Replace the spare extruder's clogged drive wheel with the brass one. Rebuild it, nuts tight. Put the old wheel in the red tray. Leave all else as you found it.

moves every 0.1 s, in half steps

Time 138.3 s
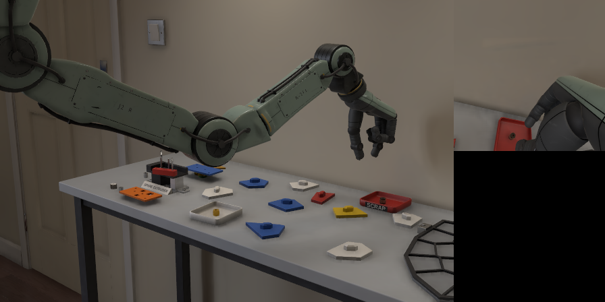C515 R588596608499600506591499542012t520535649i521578650m508553590r487548579e494575549

R418496480499488501500
R411500479500488503500
R404502478499488504500
R402502477497488503500
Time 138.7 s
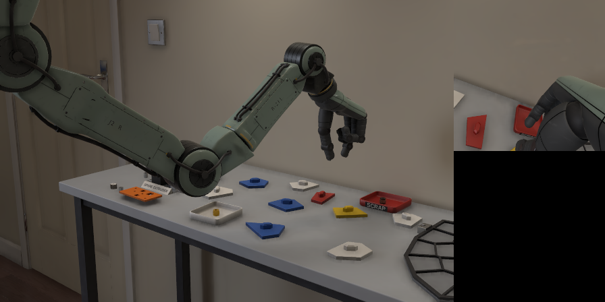C515 R567595603498600506586499550012t520535649i521578650m508553590r487548579e485590546

R405502477499486501500
R413502481500488503500
R433502485499490504500
R456502490
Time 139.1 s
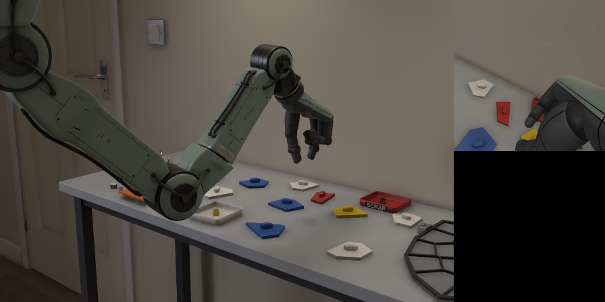C515 R548595599498600506582498558012t520535649i521578650m508553590r487548579e476599543

R477502496
hold
R500500500499498501500
hold
